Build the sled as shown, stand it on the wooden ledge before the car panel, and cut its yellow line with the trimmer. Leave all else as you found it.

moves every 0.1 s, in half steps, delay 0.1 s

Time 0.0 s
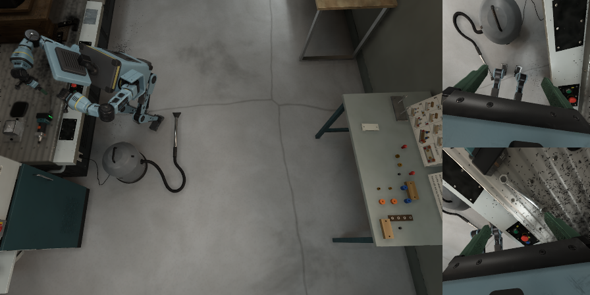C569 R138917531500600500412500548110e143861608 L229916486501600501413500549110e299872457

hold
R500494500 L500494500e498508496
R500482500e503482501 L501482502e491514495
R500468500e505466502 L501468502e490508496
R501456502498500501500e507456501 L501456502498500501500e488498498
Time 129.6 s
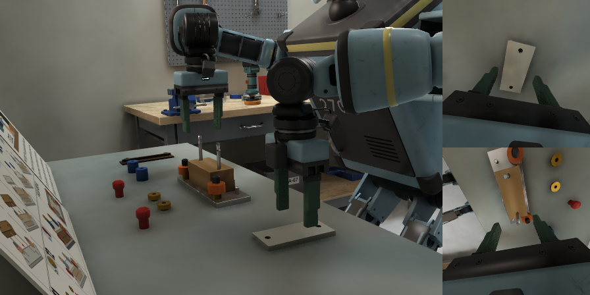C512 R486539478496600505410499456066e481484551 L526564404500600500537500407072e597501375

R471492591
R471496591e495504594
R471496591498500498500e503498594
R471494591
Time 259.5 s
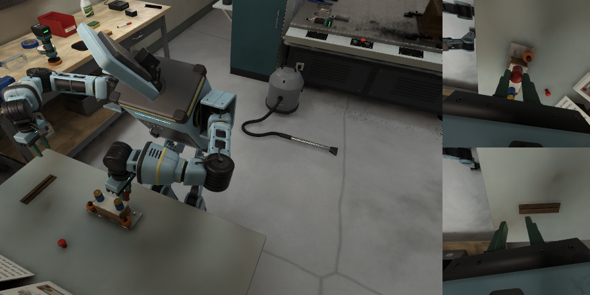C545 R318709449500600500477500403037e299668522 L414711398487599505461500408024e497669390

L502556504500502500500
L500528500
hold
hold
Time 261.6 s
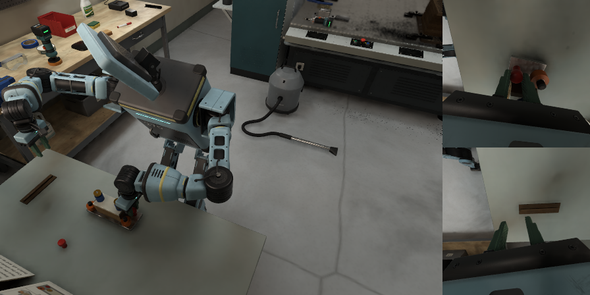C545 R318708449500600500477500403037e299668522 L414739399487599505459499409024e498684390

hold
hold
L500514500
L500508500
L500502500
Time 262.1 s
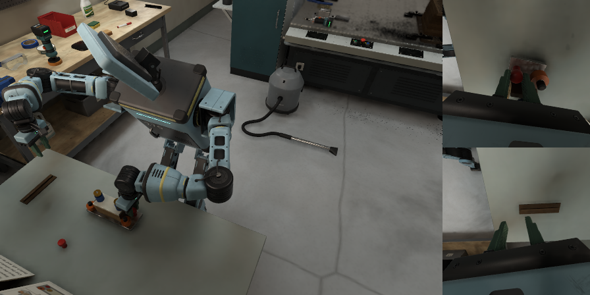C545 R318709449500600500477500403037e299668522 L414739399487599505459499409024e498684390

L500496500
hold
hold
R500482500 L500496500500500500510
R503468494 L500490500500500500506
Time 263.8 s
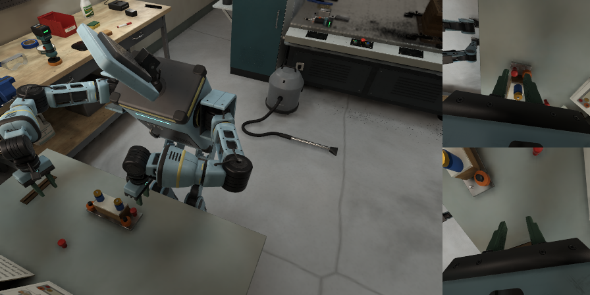C545 R339717403508599492442498418040e311666481 L432711393490599504459499409030e513671392

R542530411494520495500 L598496470498500496500
R542530411496520496500 L599496471497500494500
R539530412496522496500 L596496471498500493500
R540532414496522496500 L596496471500500494500
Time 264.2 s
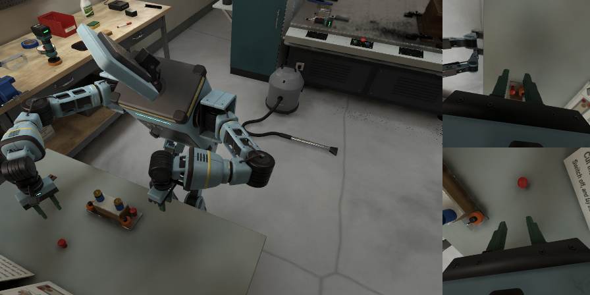C545 R348724383511599489430499429040e323670465 L454711387494600502459499409030e532672398

R535540426496518496500 L596496471498500496500
R527544441496514496500 L598496472497500494500
R514530467 L596496474498500493500e555504544
L588496474e546500542
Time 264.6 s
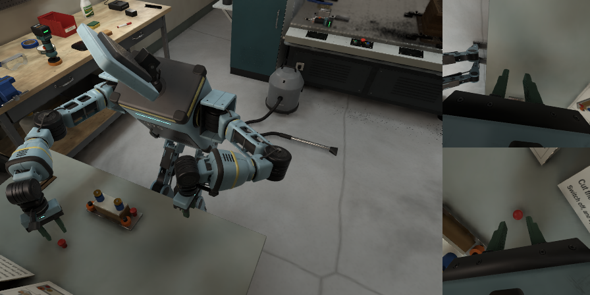C545 R356732367512598485421501439040e338676452 L475710380497600501459500409030e547674406

L554496485
L518500495500500497500
hold
hold
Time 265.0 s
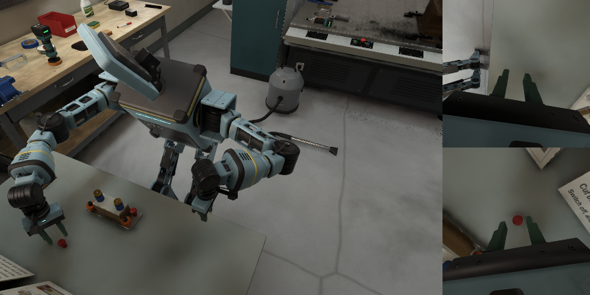C545 R356733366512598484420500440040e339677451 L488709377499600501459500409030e553674412

R497518500
R497536503
R497542503500502500500
R497532500e499508501
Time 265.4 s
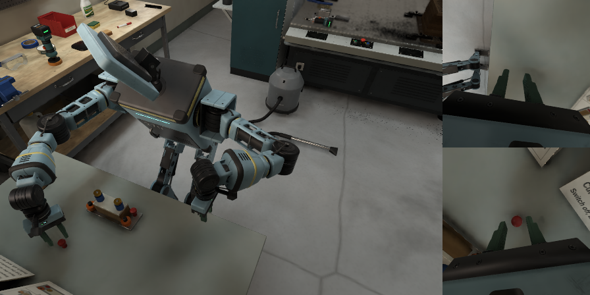C545 R356737366512598484420500440040e338679452 L488709376500600501459501409030e553674412

R500522500
R501512499
hold
R500502500
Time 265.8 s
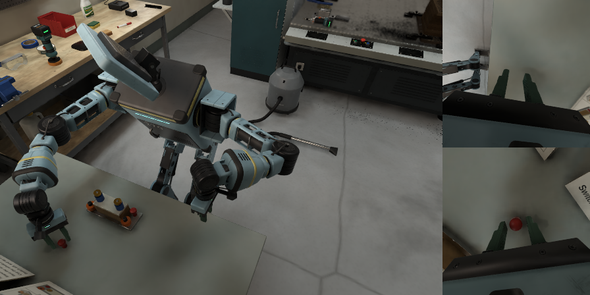C545 R356742366512598483420500440040e338681452 L487709376500600501459501409030e553674412

R500500500500500500460
hold
hold
hold
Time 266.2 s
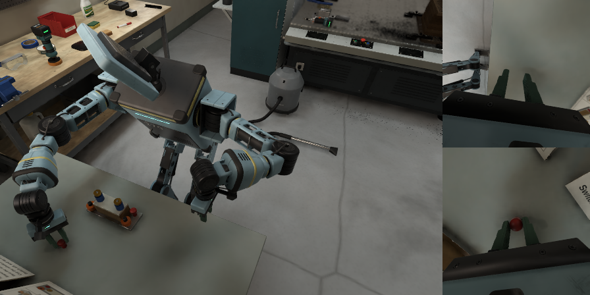C545 R355743366512598483420500440025e339681451 L487709376500600501459501409030e553674412

R500496500
R500476500
R500452503
R506426514500498500500
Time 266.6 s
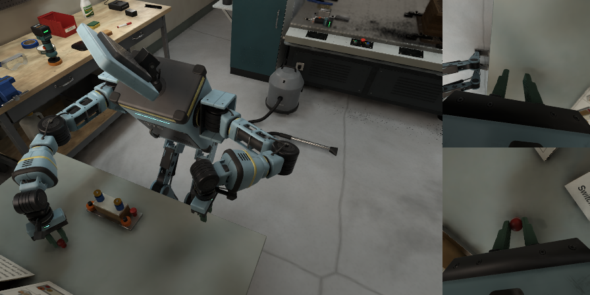C545 R355741366512598483420500440024e338680452 L487709376500600501459501409030e553674412

R511412529500494500500
R520424553500484500500e456452533
R529444575501474499500e447460544
R534458587503470500500e446472548
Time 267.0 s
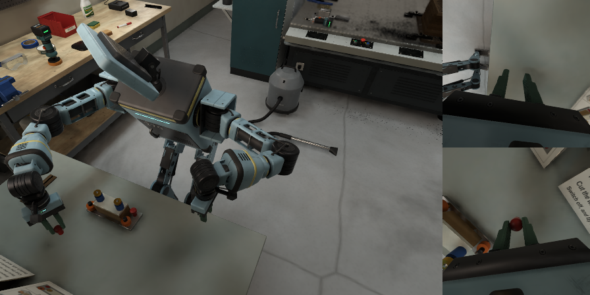C545 R358724373513598484423499436024e332671457 L487709376500600501459501409030e553674412

R537464593501470501500e451480548
R537466593500472500500e457476547
R537466593501472499500
R537468593503470500500
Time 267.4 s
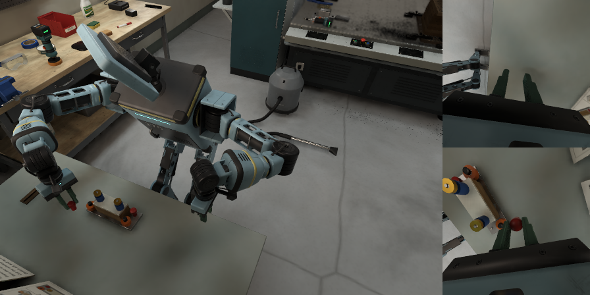C545 R366715392515598487439499421024e321665468 L487709376500600501459501409030e553675412

R536478592503470500500
R529506575501476499500e479502527
R523538556501484499500e483512519
R511560529501492499500e489526506
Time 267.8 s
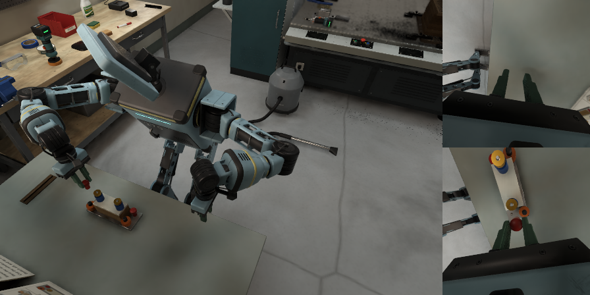C545 R374711411518598490457499410024e315663476 L487709376500600501459501409030e553674412

R505572510e494532500
R501576501
R500572500
R499540499
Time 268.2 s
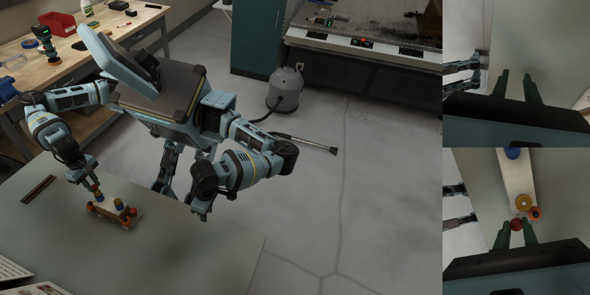C545 R376727415519598492460500408024e313670476 L487710376500600501459501409030e553675412

hold
hold
hold
hold
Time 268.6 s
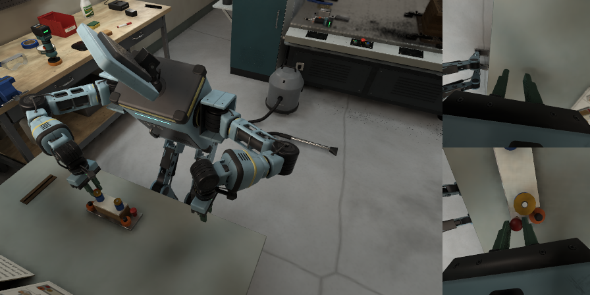C545 R376732415519598492460500408024e313673476 L487709376500600501459501409030e553674412

R500510500
R503518500
R503518500
R500514500
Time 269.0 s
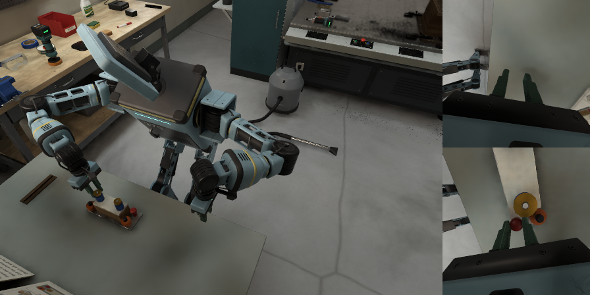C545 R376734415519598492460500408024e313674476 L487709376500600501459501409030e553674412

R500512500
R500510500
R500512500
R500518500
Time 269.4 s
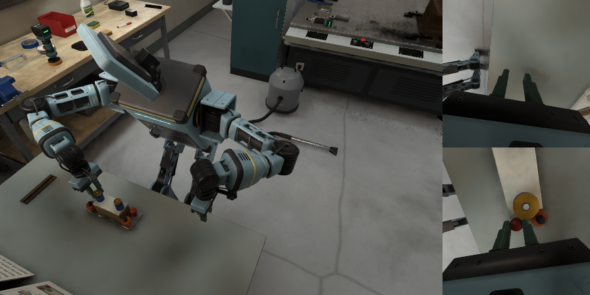C545 R376736415519598492460500408024e313675476 L487709377500600501459501409030e553674412

R500524500
R499518499499500499500
R500512500
R501512499
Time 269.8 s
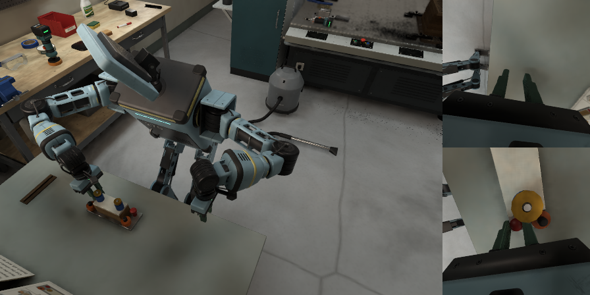C545 R376739415520598491460500408024e313677476 L487709376500600501459501409030e553674412

R501518499
R501522499
R501522499
hold
hold
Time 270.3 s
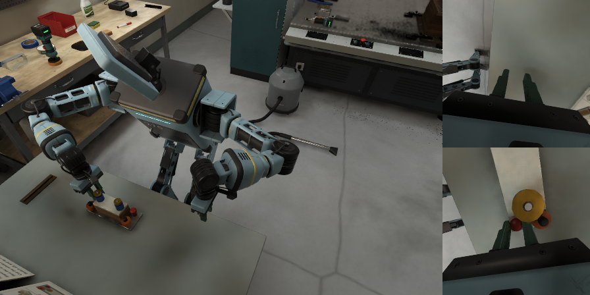C545 R376740415519598491460499408024e312677476 L487709377500600500459500409030e553674412

R501516499
R501510499e503494497
R500502500e503494497
R500498500e501496499
R500496500
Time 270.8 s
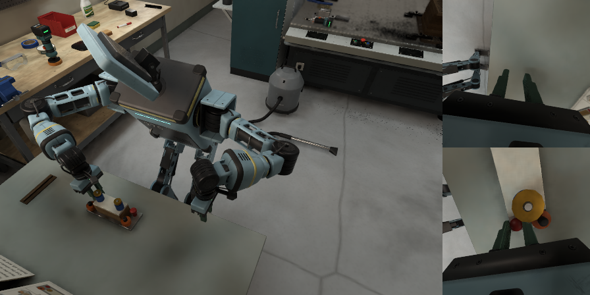C545 R376740415519598491460499408024e312676476 L488709376500600501459501409030e553674412

hold
hold
R500496500500500500510 L461514508505500515500
R500492500500500500506 L419528515510500528500
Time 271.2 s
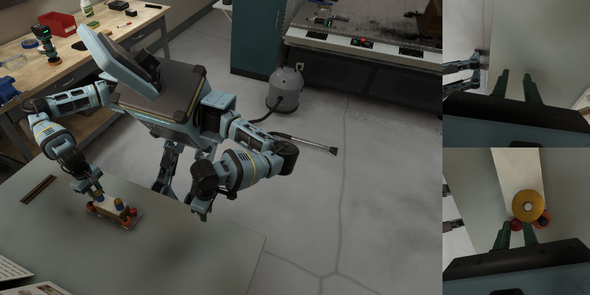C545 R376740415519598491460499408024e312676476 L486709377498600501459500409030e553674412

R500466500 L405534519513500531500
R500442500 L405534519514500532540
R500430500 L405532519514500532540e481514483
R500432500 L406530520513500533540
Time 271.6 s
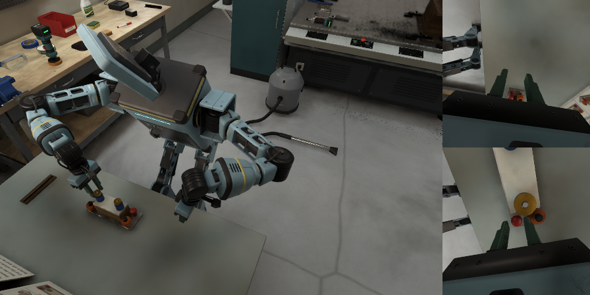C545 R376731415519598491460499408030e312673476 L466717381476596511459500409042e549678408

R500432500 L405530519513500533540
R500436500501500499540e502466507 L405532519513500533530
R493460499495500488540 L406530520513500533500e471528482
R486486498489500476540 L407528519513500533500
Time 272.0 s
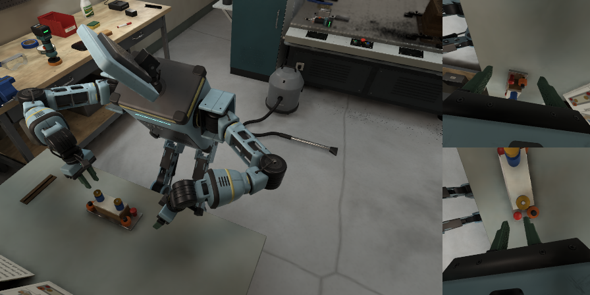C545 R376716415521597490460500408030e313666477 L445724386453586521459500409094e543683403

R481508497487500469540 L405528519513498533500
R481522497487500467540 L409534517514498532500
R481522494486500465540 L423538514513500528500
R481522497486500465539 L444542511508500521500
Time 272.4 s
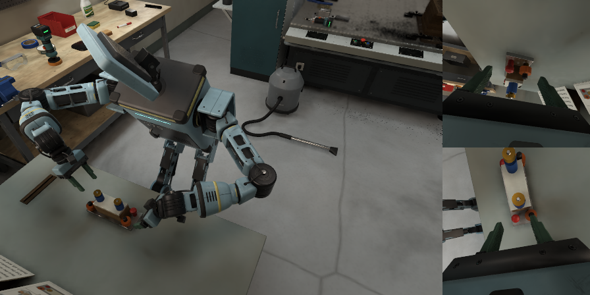C545 R372718414543588481460500408063e306673487 L425730390435570529460501409094e535691400

R483522498486500465500 L469528507503500511500
R484524497486500465500
R487530496487500469500
R487538496489500474500
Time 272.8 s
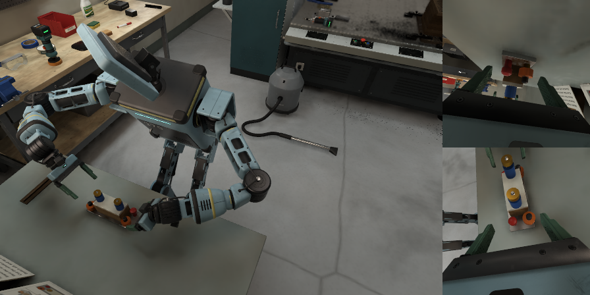C545 R368724414564572472460500408094e301684498 L420735391430564531459500409094e531697399

R487554499493500483500
R489564501
R494542500
R500514500
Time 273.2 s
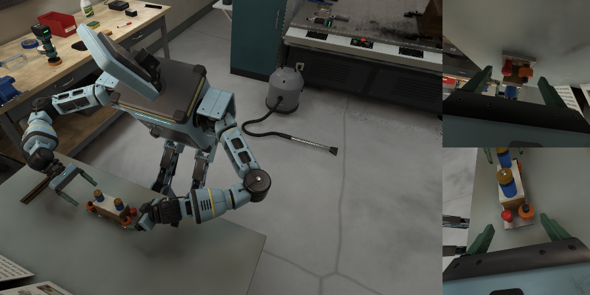C545 R366735414570564470460500408094e301693503 L420735391430564531459500409094e531697399

L500500500
hold
R500504500500500500497e500492497 L499504501500500500497
R504520498 L494520503
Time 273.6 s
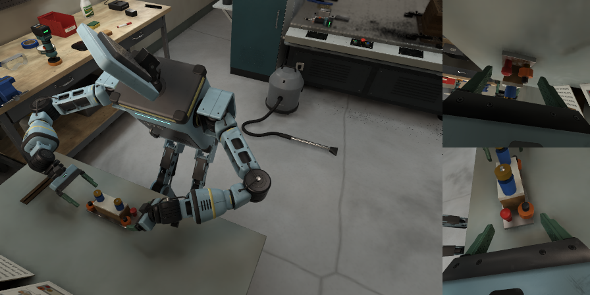C545 R366736414570564470460500408093e301694503 L420735391430564531459500409094e531697399

R508536497 L489538503
R512538495 L487540502
R512530495 L489530503
R511520497 L489520506
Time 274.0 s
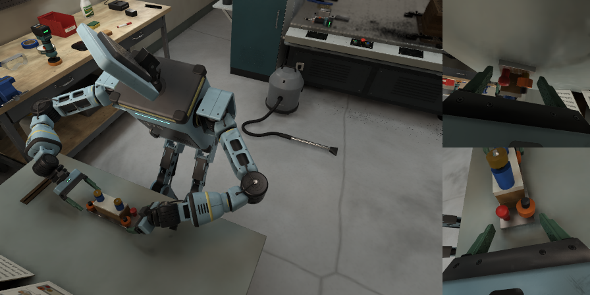C545 R368743413570564470460500408091e302696501 L417742392430564531459500409091e529700399

R511514497 L489514506
R510512495 L489512503
R510512495 L489512503
R506508497 L494508503
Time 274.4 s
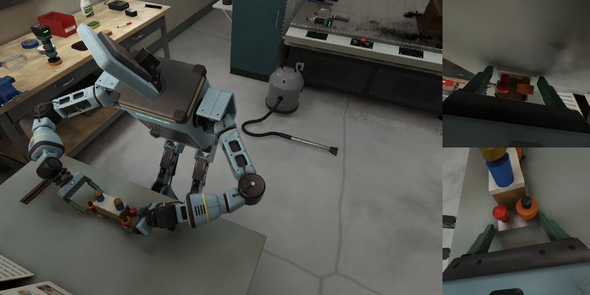C545 R370746412570564470460500408091e303698500 L415745393430564531460500409091e527702398

L499502501
hold
R501500501500502500460 L500500500500500503460
R500500500500502500460 L500500500500500503460
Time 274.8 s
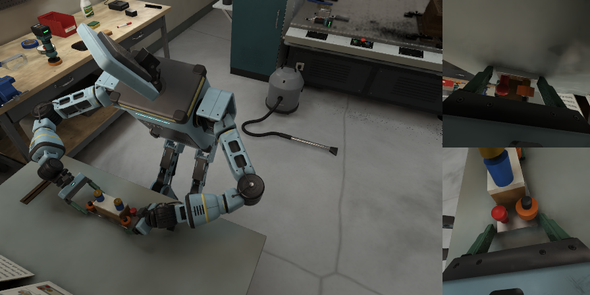C545 R371747412570564469460500408090e303698499 L414746393430564531459500409090e526703398

R500498500499500501460 L500500500500500500460
R500498500500500500490 L500500500500500500490
R500498500500500500490 L500500500500500500490e500492497
R500498500500500500490 L500500500500500500490
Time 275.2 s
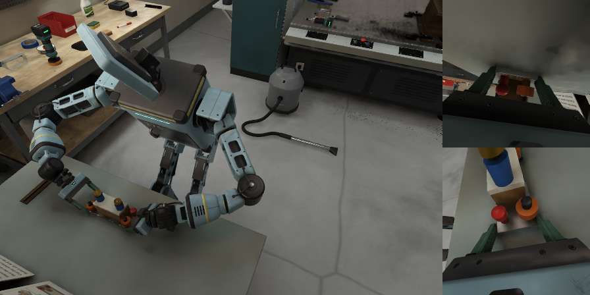C545 R371747412570564469459500409080e303698499 L414746393429564531460500409080e527703398

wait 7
R499496499
hold
hold
R500486500 L500490500
R500472500 L500476500
R500446500 L500448500
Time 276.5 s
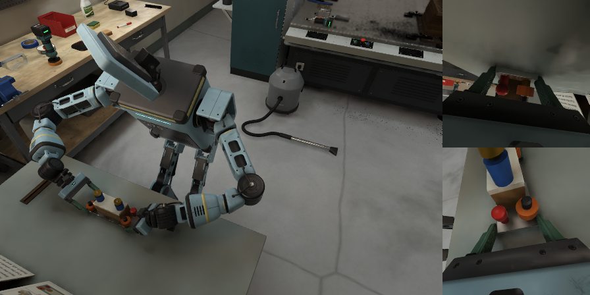C545 R371747412570565469459500409080e303698499 L414746393429564531460500409080e527702398

R500426500e493466502 L501424501
R499412504499500499500e493460502 L503412503
R502410507e494464503 L504412504
R506412511499500499500e495468506 L509412508
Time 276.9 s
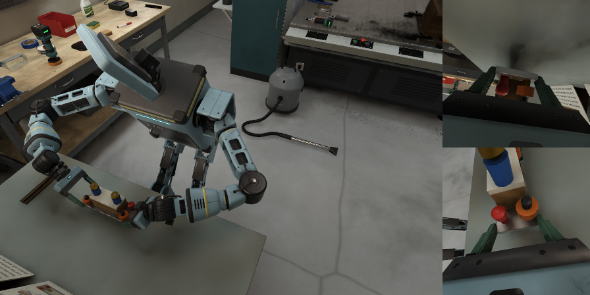C545 R371733412569565470460500409080e302692499 L414733393430564531460500408080e528696397

R511418515e495470509 L513416515
R515420522e496470507 L519418520
R520420526e497470506 L521420524
R521422527499498499500e497472506 L524422527501500501500
